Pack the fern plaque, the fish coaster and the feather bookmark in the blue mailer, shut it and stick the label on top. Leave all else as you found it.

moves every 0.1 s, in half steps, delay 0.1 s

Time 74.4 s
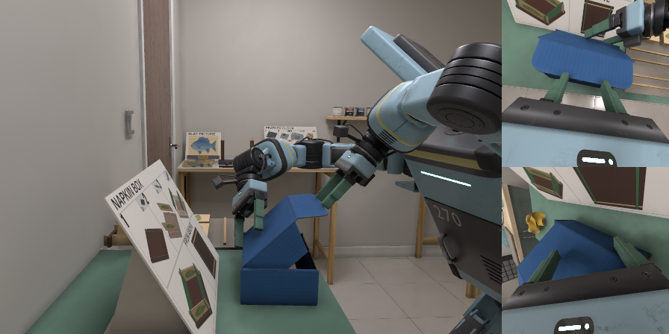C508 R499576454498573432459562567100e550534551 L539552449434576500500499600060e573492374

R506502499504502499500 L487544499499498515500
R504502499506500501500 L484544500499500513500e486520520
R503504497506500501500 L482542500499500513500e487520522
R504504499509498502500 L481540498499500513500e486524518
R504504499509498502500 L481538498499500513500e486526518
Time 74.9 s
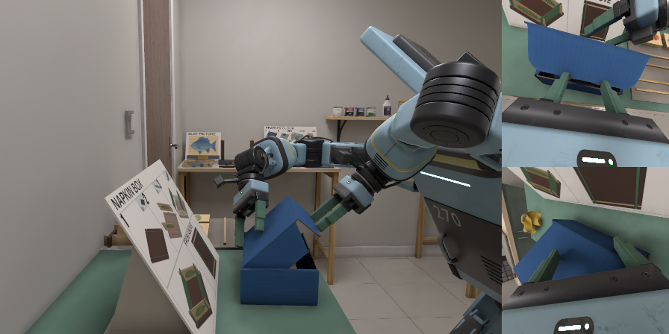C508 R499577454497576435458558570100e549532550 L536563449425566500500500600060e569498379

R504506499509498502500 L481534498501498512500e488522517
R504506499509496502500 L481530498500498510500
R504504499509496502500 L481524498
R504506499509498502500 L484518500
R504510499515496503500 L490514500
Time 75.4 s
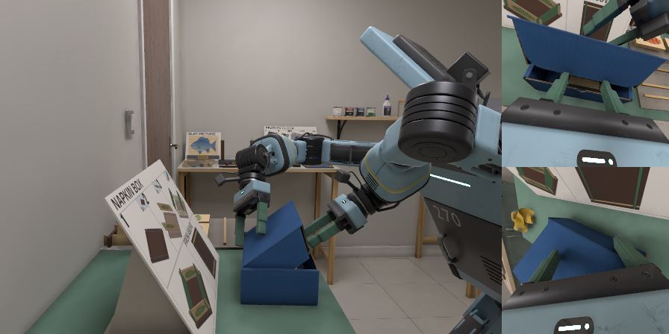C508 R499577454497580441455552573100e549530548 L531572449419558500499500600060e566503382

R506514501522492505500 L498510500
R508514498522490507500 L502506500
R506516501522492507500 L506506499
R506516499520494508500 L508504500
R504516499518494506500 L510500500
